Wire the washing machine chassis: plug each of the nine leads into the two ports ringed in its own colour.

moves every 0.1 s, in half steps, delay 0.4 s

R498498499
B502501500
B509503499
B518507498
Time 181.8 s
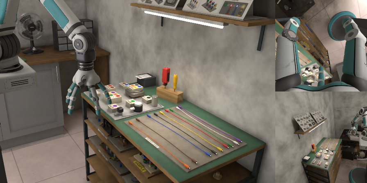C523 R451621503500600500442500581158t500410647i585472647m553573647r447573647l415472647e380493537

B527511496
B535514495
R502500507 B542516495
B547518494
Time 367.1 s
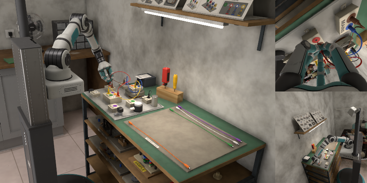C523 R449685745541584464553446435006t500489642i510496646m508508644r492507644l490496646e408567690

R499516497
R501520496
R504524495
R507530492
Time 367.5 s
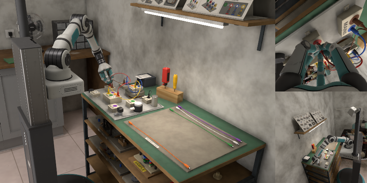C523 R449687745541584465553446435006t500489642i510496646m508508644r492507644l490496646e408568690

R507530490
R507526490
R507524492t500520484i459512456l542512455
R504512493
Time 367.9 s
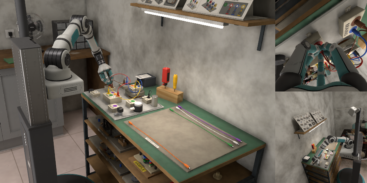C523 R449689745541584465553446435005t500490641i510497646m508508645r493508645l490497646e408570691

R504500495
R502498494
hold
hold
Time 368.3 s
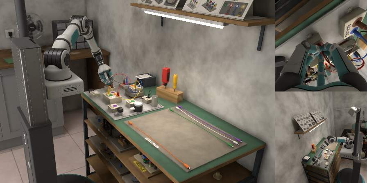C523 R449690745541584465553447434006t500491640i510498645m508509645r493509645l490498645e408570691

R503496497
R503494497
hold
hold
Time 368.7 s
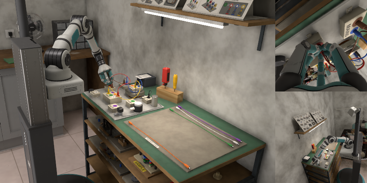C523 R449690745541584465554447434006t500490640i510497646m508509645r493508645l490497646e408570691

Rt500519486i462512461m476469463r524469463l539512461
Rt500508495i478507481m485482482r514482482l523507481
Rt500494504i501500497m499501498r500501498l499499497
Rt500489506i510497501m504509502r495509502l490496501
Rt500488506i511497501m505510502r494511502l489497501
Rt500489505i511497503m505510503r494511503l489497502
Rt500496502i504499501m502504501r497504501l495499501
Rm500501500r500500501l499500500
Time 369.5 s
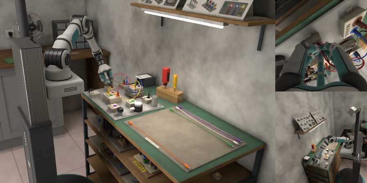C523 R449689745540584465554447435007t500489641i511496645m509509645r492508645l489496646e408570691

R498496499r501498500
R497492501t500499500i499500500m499499500
R497476501t500499500m500499500l501500500
R498454499
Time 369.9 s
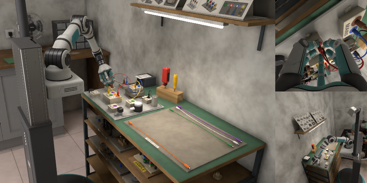C523 R450689744541584465553446435029t500478647i522493647m513519647r486519647l478493647e408569691

R499426497502500501500t500501500
R499400496505500504500
R502386494515500511500
R502384492529498522500
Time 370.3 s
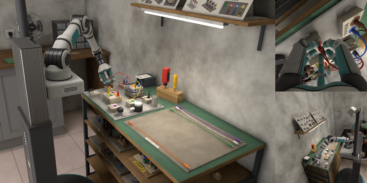C523 R449688745541584464553446435028t500477647i521493647m513518647r487518647l479493646e408569690

R504386487537498529500
R508392473541498530500
R513402460543498530500
R522418438539498529500
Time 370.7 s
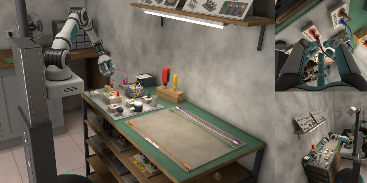C523 R449668745538587469556452432027t500478647i521493647m513518647r487517647l479493647e408555682

R532440407531500522500
R539472384520502515500
R539502376508502509500
R540520374501502504500
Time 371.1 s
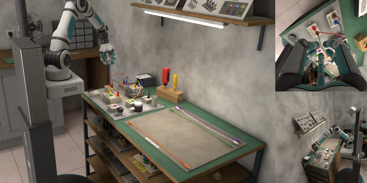C523 R450646741518598498564486424027t500478647i521493647m513518647r487517647l479493647e409533659

R540528374499502504500
R540528374499502504500
R540530374498502506500
R540530374500502506500
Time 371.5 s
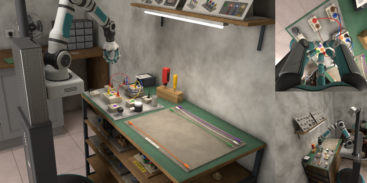C523 R458639720506599514564507423027t500478647i521493647m513518647r487517647l479493647e408523638

R540530374500502506500
R540530374500504506500
R541534377498504506500
R539540378498502508500
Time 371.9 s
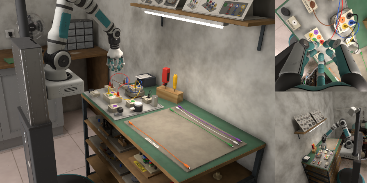C523 R466646693503599514562509422027t500478647i521493647m513518647r487517647l479493647e408520628

R538546380498502508500
R540554382500502506500
R539560384500502506500
R536566388498502506500
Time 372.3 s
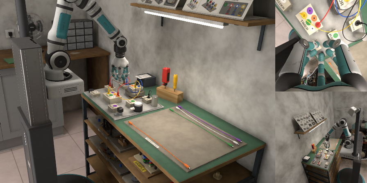C523 R475653667498599515560513421027t500478647i521493647m513518647r487517647l479493647e411520622

R536570392498500506500
R535574396497500503500
R534574400497502501500
R529568410
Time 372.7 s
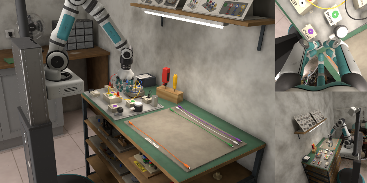C523 R483664643493598516558517420027t500478647i521493647m513518647r487517647l479493647e424524619

R524556426
R516538450498500499500
hold
R499502496
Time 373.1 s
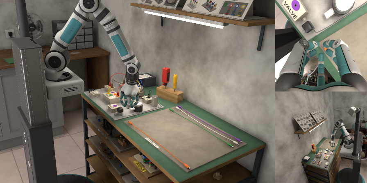C523 R490679620490598516556519420027t500478647i521493647m513518647r487517647l479493647e441532611

hold
hold
R501520498499502502500
R503540497
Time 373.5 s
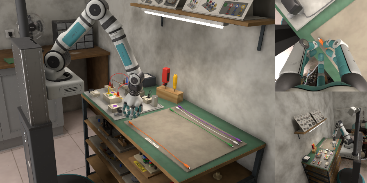C523 R494688609490598516556519419027t500478647i521493647m513518647r487517647l479493647e449538605

R501544498500502500500
R500534500
R498524499
R498518499
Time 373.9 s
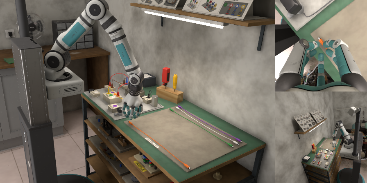C523 R494689609490598515556518419027t500478647i521493647m513518647r487517647l479493647e450539605

R498510499
R497506501
R495502503
R495502503t500499500
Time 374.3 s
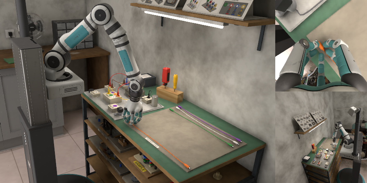C523 R494697609489598515555518418027t500478647i521493647m513518647r487517647l479493647e456545605

R494502505
R492502506
hold
Rt500498501
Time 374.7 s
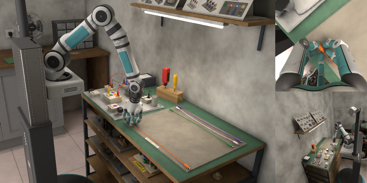C523 R494699609490598515555518418027t500479646i521493647m513518647r487517647l479493647e457546604

R497500501t500498501
Rt500497501
hold
Ri499500500m499499500r501499500l501500500
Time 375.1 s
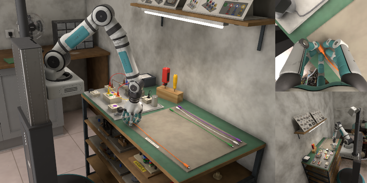C523 R493699610490598515555518418027t500480646i521493647m513518647r487517647l479493647e456546605

R497500501t500499500i495502500m497496500r503496500l504501500
R497500503r503495500l505502500
R494498505i495502500m496495500r504495500
R494498505i494502500m496495500r504495500l505502500
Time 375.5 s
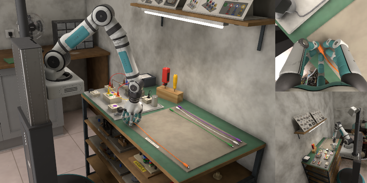C523 R493699610490598515555518418028t500478646i521493647m513518647r487517647l479493647e456546605

Ri495502500m496495500r504495500l505502500
R497498501i494502499m499499499r501499499l505501500
R496496501i494502499l505502499
R496494501i499500499
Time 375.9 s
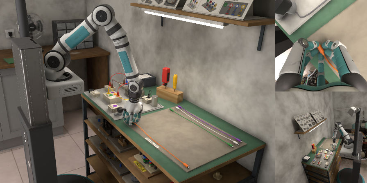C523 R493699611490598515555518418022t500477646i516495647m510514647r490514647l483495647e456545605

R498492499t500511495i484505489m488484489r513484489l516505490
R498492499t500524486i467510472m478470473r523470472l532510473
R498488499t500532476i457514453m472462454r529462453l542513454
R498486499t500526481i457516452l542516453
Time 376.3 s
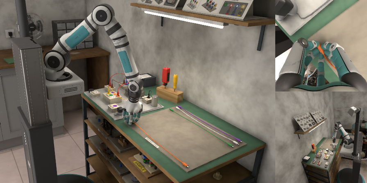C523 R493699611490598515555518418020t500477646i512496647m509512647r490512648l487496647e456545606

R498480499t500523482i457516451m472467456r527466456
R498474499t500522483i458515454m474468458r525467458
R498464499l541514455
R498460499t500522484
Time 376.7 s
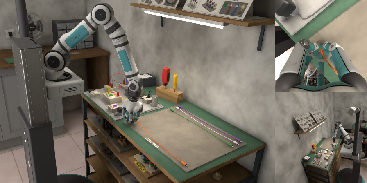C523 R493697612490598515555518418006t500486642i511495646m508507645r493507645l490495646e455544606

R498470499
R498486499
hold
hold
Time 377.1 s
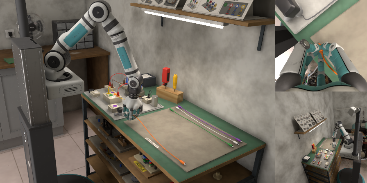C523 R493692612490598515555518418004t500487641i511495646m507506644r495506644l490496645e451541606

hold
hold
R498460499t500521485i458516453m473468458r524467458l541514454
R500418500497500497500
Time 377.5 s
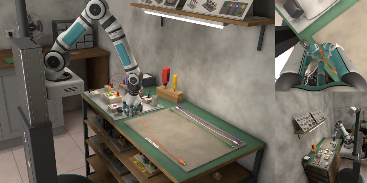C523 R493688612490598515555518418004t500487642i511495646m507506644r495506644l490496645e449538606

R499386508495498494500
R503378522494496494500i457514451m475469460r523467459l542510455
R513384544492496491500t500524482i460512455m477469459r523467458l541504458
R522400570492496491500i460512457l540507458
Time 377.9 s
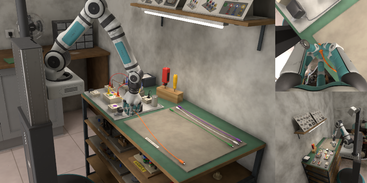C523 R493683611490598515555518418004t500487642i510496646m506506644r495506644l490496645e447537607

R530428596492496491500t500525482
R538456611490496491500l541509457
R541480620491494489500i459514456
R542492625492494487500
